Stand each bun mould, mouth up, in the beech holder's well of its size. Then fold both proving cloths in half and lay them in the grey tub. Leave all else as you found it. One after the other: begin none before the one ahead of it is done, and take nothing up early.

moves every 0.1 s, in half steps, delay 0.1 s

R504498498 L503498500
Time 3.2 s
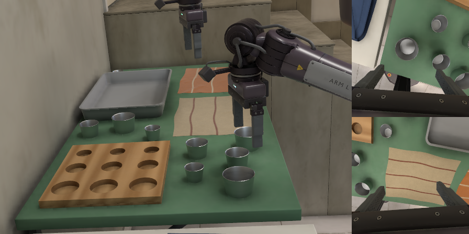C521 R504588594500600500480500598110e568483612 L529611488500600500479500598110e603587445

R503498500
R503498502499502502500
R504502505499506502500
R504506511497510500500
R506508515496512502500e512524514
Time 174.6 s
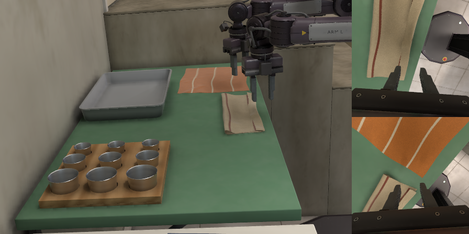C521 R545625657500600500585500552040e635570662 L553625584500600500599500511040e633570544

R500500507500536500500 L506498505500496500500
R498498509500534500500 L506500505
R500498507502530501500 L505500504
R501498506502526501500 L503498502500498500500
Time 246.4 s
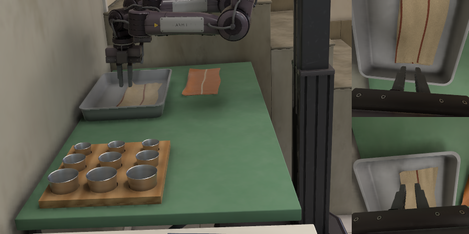C521 R452618697495600500600505494018e542568702 L448618622494600501600506494019e536568596

hold
R503498500
B500500499
B496498489
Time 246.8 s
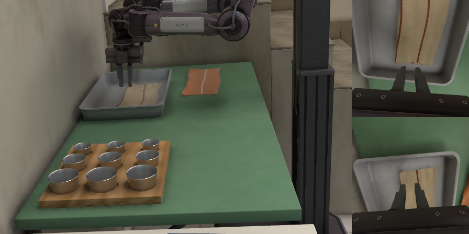C521 R452618697495600500600505494018e542568703 L448618622494600501600506494019e536568596

B489494471
B482491456
B479490450
B481491454
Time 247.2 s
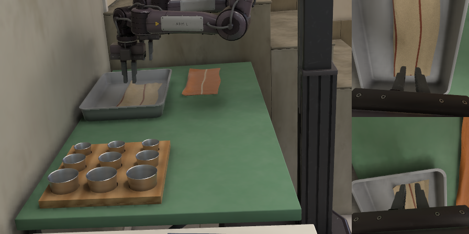C521 R463618711495600501599505485018e551568707 L452618637495600501599505485019e537568601

B487494468
hold
hold
hold
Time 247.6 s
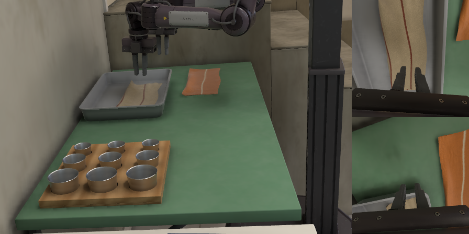C521 R474618722495600501597505477018e563568711 L457618649495600501597506477019e539568607

hold
hold
hold
hold
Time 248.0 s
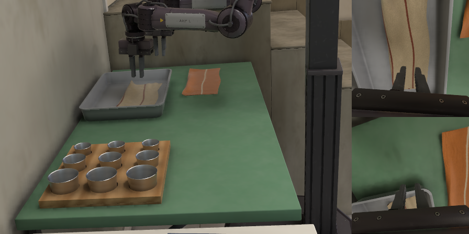C521 R473618721495600501597505477018e563568711 L456618649495600502597505477019e539568607

hold
hold
hold
R510498503500500500503 L512500501500500500503
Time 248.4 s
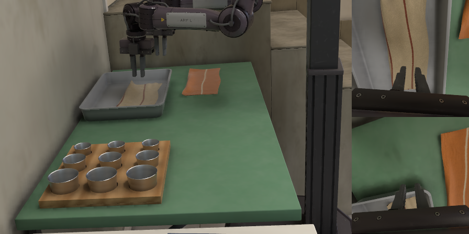C521 R473618722495600501597505477018e563568712 L456618649495600502597505477019e539568607

R520500507500498500505 L525498507500498500504
R529500515500496500500 L538500513500496500500
R537502518500496497504 L545502517500496497507
R543504523500496497500 L554504518500496497500
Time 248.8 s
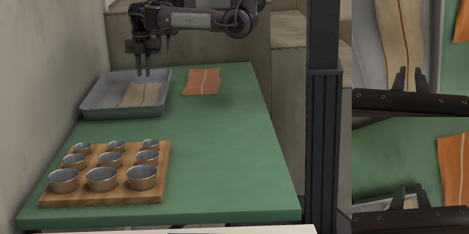C521 R479619724496600501598504479026e568569713 L463618651496600501598505479026e543569606

R548504526500496497503 L563504523500496497503
R554504528500494497500 L566504522500494497500
R557504528500494497503 L565504524500494497500
R557504528500494497500 L566504522500494497500
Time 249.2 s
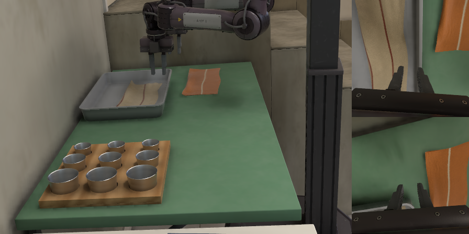C521 R490620731498600500599502483032e577570714 L477620657497600501599503483029e551570604

R554506528500494497503 L566506522500494497506
R551514526500494497500 L565508524500494497500
R546524522500494497500 L561512522500494497500
R532534514501496496500 L551526516500496497500
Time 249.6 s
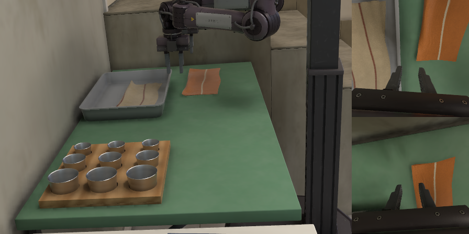C521 R502623737500600500599500488035e585571712 L491622662499600500599501488035e557571601

R518542506 L534542511501498496500
R506542502500500497500 L518548506499500494500
R501536498500500497500 L507544500
R501530498501500498500 L501536498501500498500
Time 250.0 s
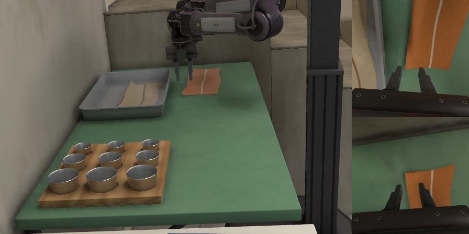C521 R504632738503600499599497489035e584571708 L496631664502600499599498489035e557571600

R501524498 L501528498501500498500
R501516498500500500500 L501520498
R501510498 L501514498
hold
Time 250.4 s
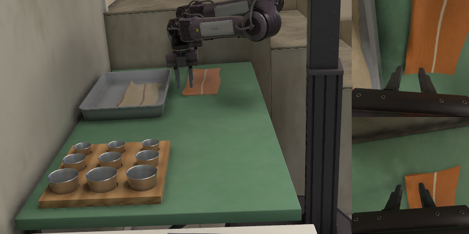C521 R504637738503600500599497489035e583571706 L496637664503600500599497489035e556571600

L501500498
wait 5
R502498497
hold
hold
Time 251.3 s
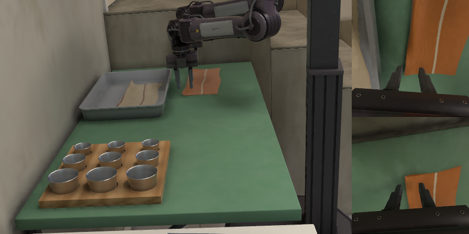C521 R504637738503600500599497489035e583571706 L496637664503600500599497489035e556571600

hold
R501504498 L501504498
R501512498 L501514498
R501518498 L501522498
R501520498 L501522498
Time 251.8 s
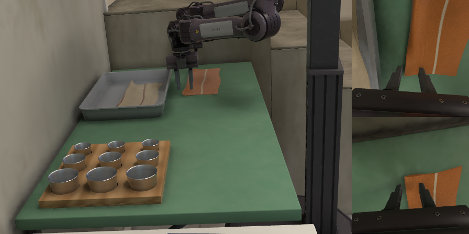C521 R504639738503600500599497489035e582571705 L496639664503600500599497489035e555571599

R501518498 L503518500
R503512500 L503512500500500500500
R503506500 L501506498
R503506500 L501506498
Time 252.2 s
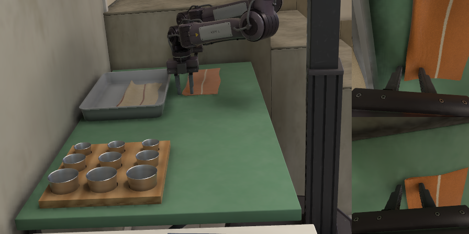C521 R504642738503600500599497489035e582571704 L496642664503600499599497489035e554571599

hold
hold
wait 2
L503504500
hold
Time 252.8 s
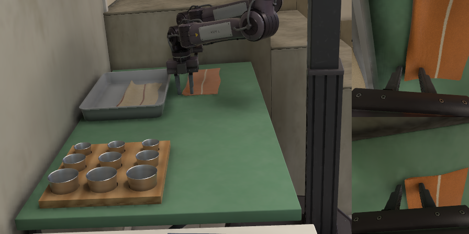C521 R503642738503600500599497489035e581571704 L496642664503600499599497489035e554571600

R504506498500500500496 L504504498500500500496
R506506499
R507506498500500500491 L507504498500500500492
R508504499 L510504497
R507504498500500500496 L506504499502500501496
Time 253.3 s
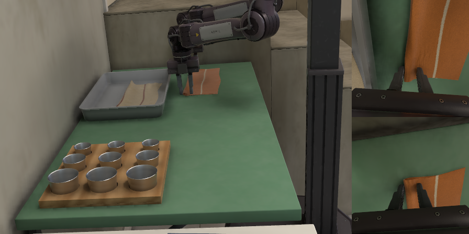C521 R504642738504600500599497489026e582571704 L497642664504600499599496489026e555571600

R510504497 L507504498
R508504499500500500495 L507504498500500500495
R510504497 L510506497
R510506497500500500495 L507506498500500500496
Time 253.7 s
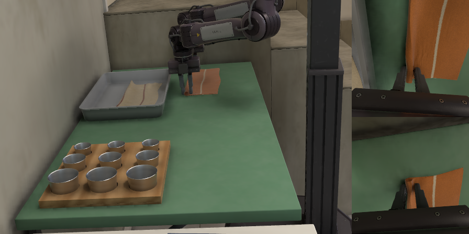C521 R505642738503600500599497489017e583571704 L498642664504600500599496489017e555571599

R510506497 L510504497
R510506497498500499496 L510506497500500500495
R511506498 L510506497
R512506497498500499494 L512506497500500500494
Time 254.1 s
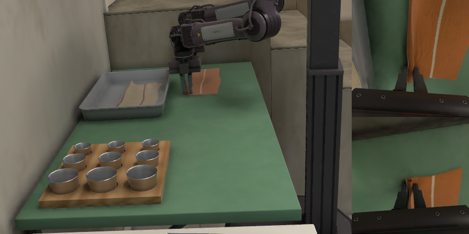C521 R505642738503600500599497489011e583571703 L498642664503600500599497489012e556571599

R515506496498500499494 L515506496500500500494
R517508498500500500495 L515506496498500499495
R514506498501500498495 L512506497498500499495
L508506496500500500495
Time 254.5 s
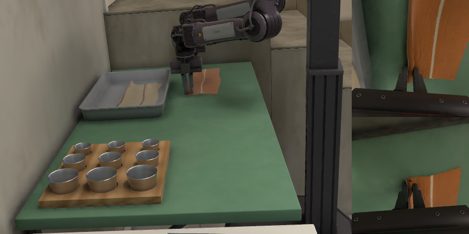C521 R506642737502600500599498489009e585571702 L499642664503600500599497489011e556571598

L507506498
R508508499498502499500
hold
R508506499
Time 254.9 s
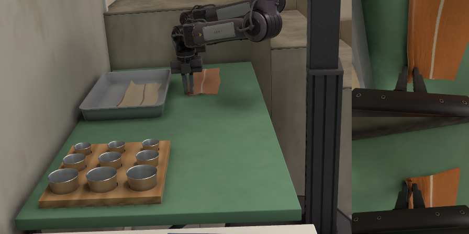C521 R507642737503600500599497489009e585571702 L499642664502600500599498489011e557571597

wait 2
R508502499 L507502498
R508498499 L507498498
R506492499500500500500 L507492498
R504484498 L504484498
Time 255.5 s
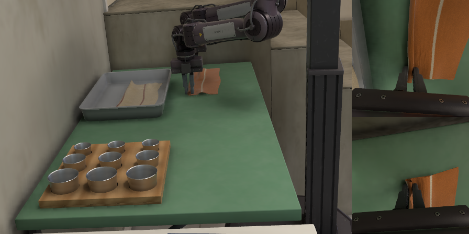C521 R507642737503600500599497489008e585571703 L500642664503600500599497489010e557571597

R503478500500500503500 L501478498
R500476500 L501476498500502503500
R501472498500500503500 L501472498
R501468498 L501470498500500503500
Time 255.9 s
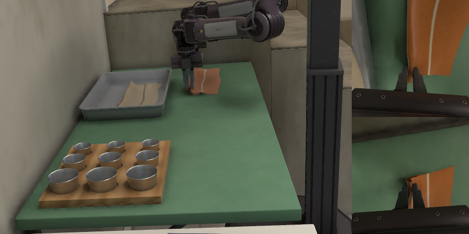C521 R508636737501600500599499489008e588571704 L500636664502600500599498488010e558571597

R501466498500500503500 L503466500
R501464498500500503500 L501464498500500503500
R503464500500500503500 L501464498499500504500
R501466498500500503500 L501466498
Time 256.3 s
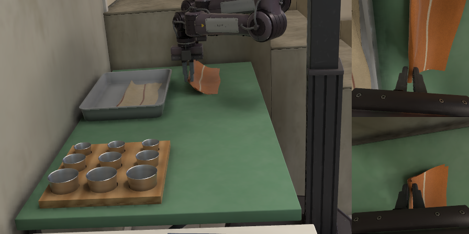C521 R507629737500600500599500489008e590571706 L500629664500600500599500489010e560571596

R501466498500500503500 L501466498500500503500
R500464497499500504500 L501464498500500503500
R499464494499500504500 L501464496500500503500
R499464494502500504500 L499464494499500504500
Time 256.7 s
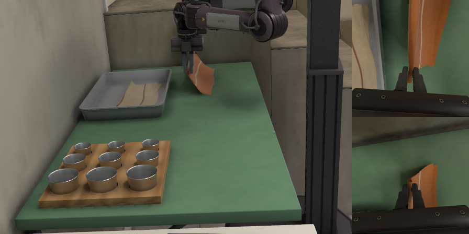C521 R507621737496600500599504489008e592570709 L500621663497600500599503489010e561571596

R498464493501500506500 L496466492501500506500
R495466494500500507500 L494466491501500506500
R494466491501500506500 L494466491502500507500
R494466491502500507500 L494466491501500508500
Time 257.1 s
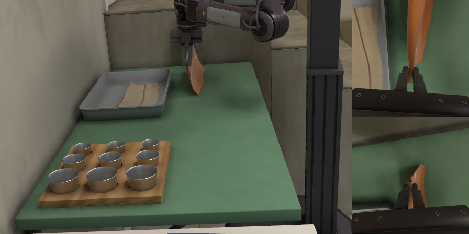C521 R506613736492600501599508489008e594570712 L498613662492600501599508489010e561571594

R493468490501500508500 L493470490500500507500
R494470488 L493472490501500506500
R494472491501500506500 L494472491501500506500
R493476492501500506500 L496474492501500506500
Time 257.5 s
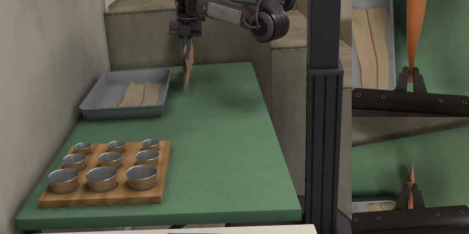C521 R504606734487599502599513489008e595570714 L497607660487599501599513489010e560571592

R496478492501500506500 L496478492501500506500
R496478492501500506500 L496480492
R498482493 L496482492499500504500
R496482495500500503500 L498484493499500504500
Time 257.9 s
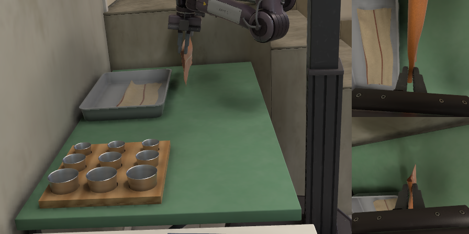C521 R503602732484599502598516489008e595570715 L496602659484599501598516489010e560571591

R496484495499500504500 L496486495500500503500
R499488494500500503500 L498486496
R501490496 L501490496500500503500
R501492496500500503500 L501492496
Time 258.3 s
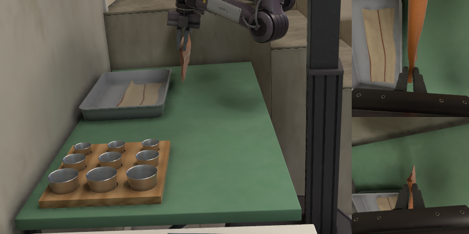C521 R502599732482598502598518489008e595570716 L495599658482598501598518489010e560571591

hold
R501498498
hold
hold
hold
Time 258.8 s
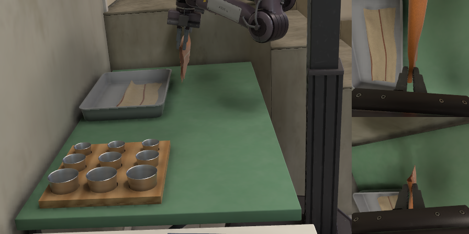C521 R502599732481598502598519489008e595570716 L495599658482598501598518489010e559571590

hold
R499498494 L498498496502502501500
R496498492 L492498494
R494496491501502498500 L487498490500502500500
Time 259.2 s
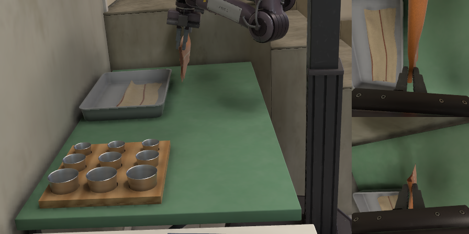C521 R502599731481598502598519489008e595570716 L494599657481598502598519488010e560571591

R492496487 L486498489
R489496484500502500500 L482496487501502498500
R486494482498504499500 L478494483501504498500
R486494479498504499500 L475496481498504499500
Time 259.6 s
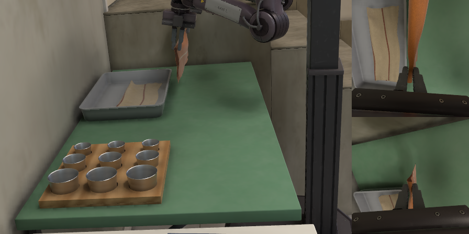C521 R499598728482598502597518487008e592570720 L489598654483598503597518486010e561571594

R485494476500504500500 L470496480498504499500
R484494475500504500500 L469494479500504500500
R483494477500506497500 L471494478500504500500
R484494478 L475494481500506500500
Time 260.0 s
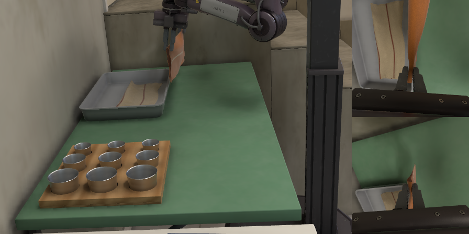C521 R495597723483599503597517484008e589569722 L483597651483599503597517483010e560571597

R487496480500504500500 L475496483
R489496482500504500500 L478496483501504498500
R489494484 L479496484
R491496486498502499500 L482496487500502500500
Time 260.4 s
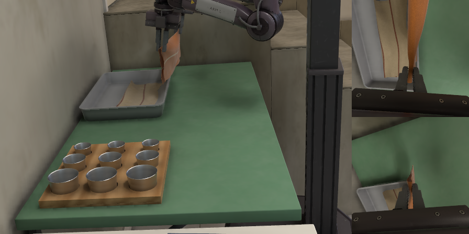C521 R492597719485599503597516480008e583569724 L477597647485599504597516480010e559571602

R491496486 L486496489
R492496487500502500500 L488496489500502500500
R494496491 L490498490
R498498493500502500500 L492498494500502500500
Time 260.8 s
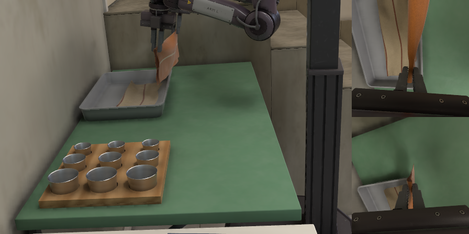C521 R490596717485599503597515479008e581569724 L474596645485599504596516478010e558571603

R498498493 L494496495
hold
hold
hold
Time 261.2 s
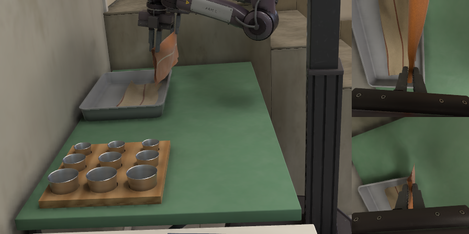C521 R489596716485599503596515478008e579569724 L472596644485599504596516478010e557571604

hold
hold
B503501506
B512503521
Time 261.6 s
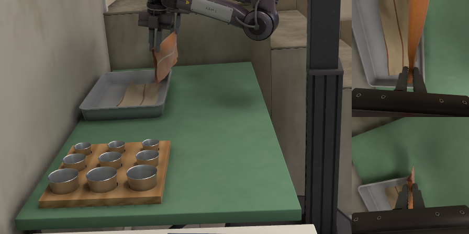C521 R489596716485599503597515479008e579569724 L472596644485599504596516478010e557571604

B522507538
B528509548
B527509548
R498500496501500498500 L498502496501500498500 B521507538
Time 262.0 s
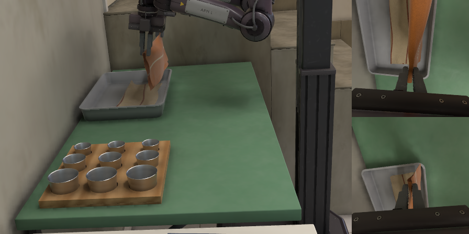C521 R468596700485599501599515492008e557569721 L461596627485599502598515491010e551571599

B511504520
hold
hold
hold
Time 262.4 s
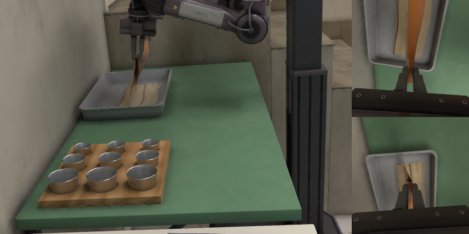C521 R465596696485599501599515495008e552569721 L461596622485599502599516495010e551571597

hold
hold
hold
hold
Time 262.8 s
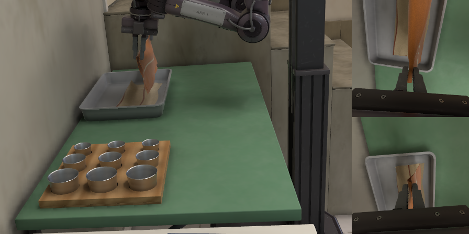C521 R464596696486599501599514495008e551569720 L460596622485599502599515495010e550571598

hold
hold
hold
hold
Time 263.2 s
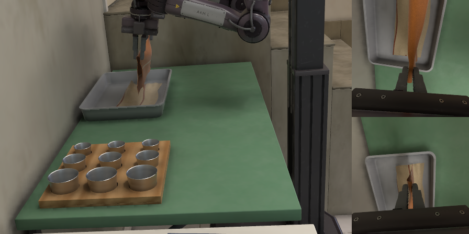C521 R465596696485599501599515495008e552569720 L461596622485599502599515495010e550571598

hold
hold
hold
hold
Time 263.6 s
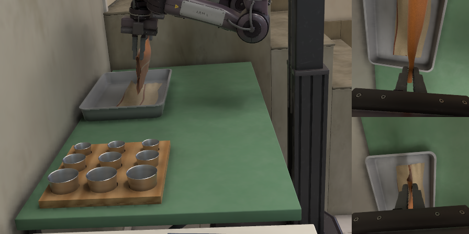C521 R464596696486599501599514495008e552569720 L460596622485599502599515495010e550571598

hold
hold
hold
hold
